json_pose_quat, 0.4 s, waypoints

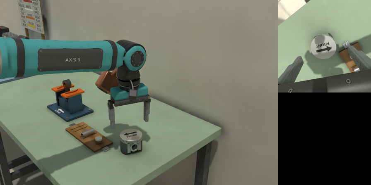R 620 209 113, 0 1 -100, -100 -8 0, 106. Camera 403 -574 571, 28 87 -40, 95 -31 -1
{"arm": {"position": [0.620, 0.209, 0.113], "rotation": [0.002, -0.736, 0.677, 0.003], "gripper": 0.106}}

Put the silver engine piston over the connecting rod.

{"arm": {"position": [0.628, 0.196, 0.102], "rotation": [0.002, -0.741, 0.672, 0.000]}}
